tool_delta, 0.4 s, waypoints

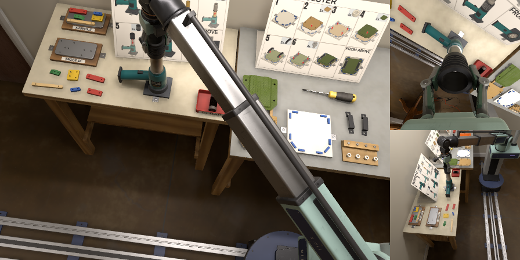R -63 802 632, -1 100 1, 88 0 47, 57. Base. Camera 1860, 7 92 39, 100 -7 0

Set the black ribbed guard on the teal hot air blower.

R500500538500500500491 B500500500
